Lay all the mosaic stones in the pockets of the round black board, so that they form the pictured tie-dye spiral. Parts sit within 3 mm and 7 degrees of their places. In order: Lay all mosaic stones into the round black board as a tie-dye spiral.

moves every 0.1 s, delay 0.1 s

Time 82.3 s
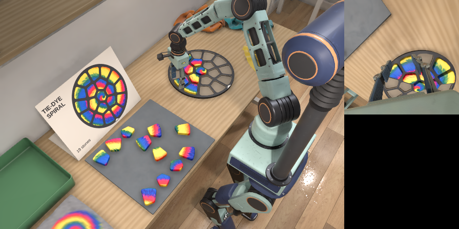C554 R505787515500600500450500586067e563662482

R491496452500481500500e498488487
R491498449500481500500
R490500449499482500500
R490500447499481500500
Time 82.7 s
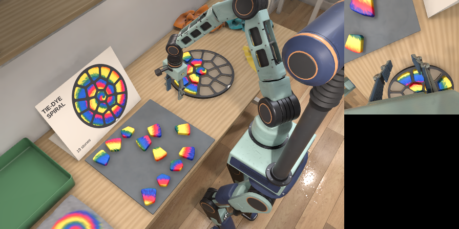C554 R501786494500600501427499569067e562656476

R490500448499482500500
R491499448499482500500
R490500448499481500500
R490500449500481500500
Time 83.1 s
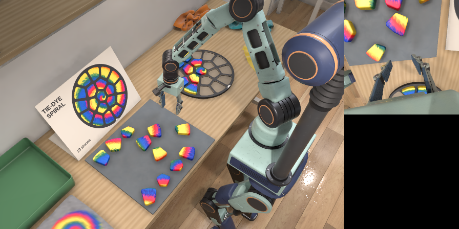C554 R497786471500600500411500546067e557652469

R491500449500482500500
R491500447499482500500
R490500448499482500500
R490500448499481500500
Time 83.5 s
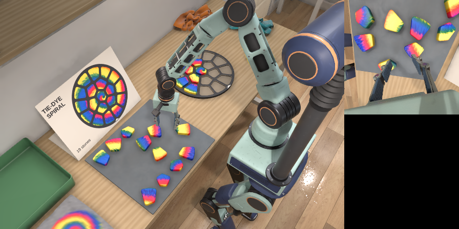C554 R492786448500600500402500519067e551651461

R491502451500481500500
R492504455500482500500
R493506463499483500500
R494507470499484500500e485511498
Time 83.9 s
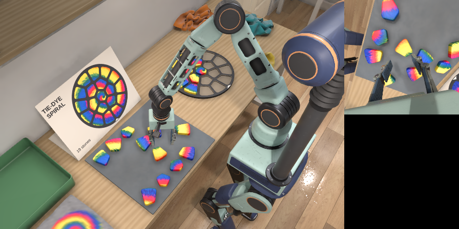C554 R488787428500600501400500491067e542652455

R496509477499486500500e486511499
R497509485499489500500e489508498
R499507491500493500500e493505499
R499504496500497501500e496503500
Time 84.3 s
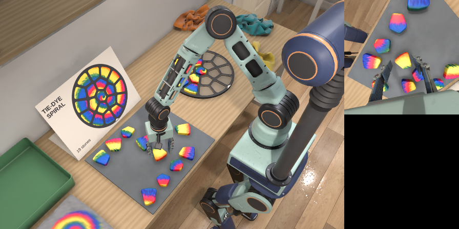C554 R487791419500600500404500472067e536656453

R500502498e499501500
hold
hold
hold
hold
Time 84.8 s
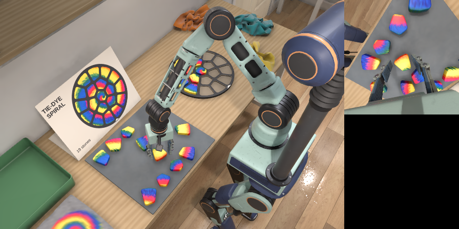C554 R487792418500600500404500471067e535657453

R500505502
R501510504
R501511503
R500508500
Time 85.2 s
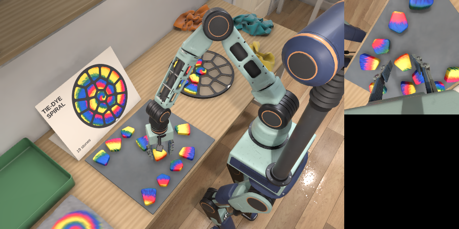C554 R487794419500600500404500471067e534658453

R500506500
hold
R500501500
R500500499500500500486
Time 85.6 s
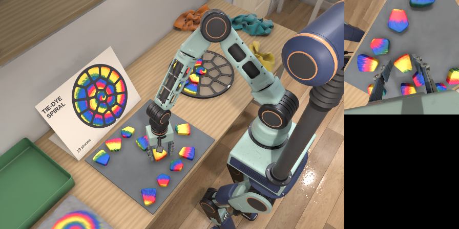C554 R487796419500600500404500471067e532660453

hold
hold
hold
hold
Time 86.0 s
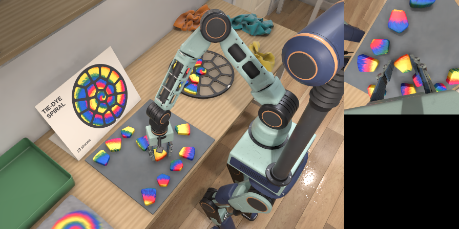C554 R487796419500600500404500471055e532660453

hold
R500493500
R500486501
R501483503500503500500
R501483506500508500500
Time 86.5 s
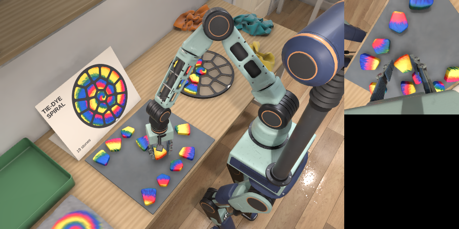C554 R487793419500600500404500471055e534658453

R504485514500515499500
R507488524500521499500
R509492535500527500500
R511495542500530500500
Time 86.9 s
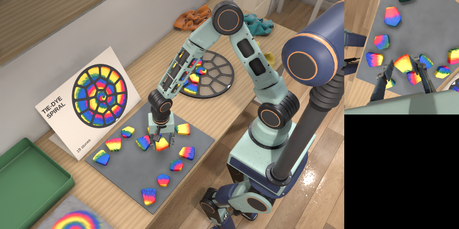C554 R489787427500600500400500497055e541653454

R513498548500531500500
R515500551500531499500
R515500553501531499500
R514500553501531500500
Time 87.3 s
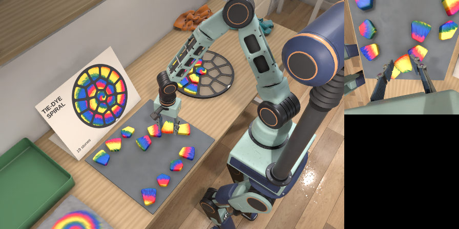C554 R495786448500600499409501542055e550649458

R514499553501531500500
R515499553501530499500
R515500552500530499500
R515501551500530500500
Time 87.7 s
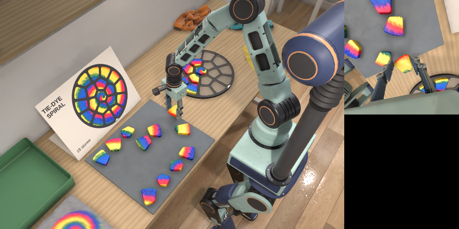C554 R501786468500600500434500575055e556648462

R515500553501531500500
R515500553501531500500
R514500552501530500500
R515500552501530499500e507509516
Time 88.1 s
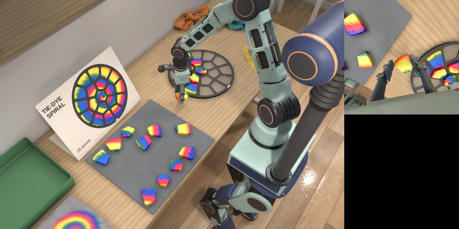C554 R508786494500600499481501598055e561650468

R515500552501530499500e506510516
R515500552501531500500
R514500552501531500500
R514500552501530500500
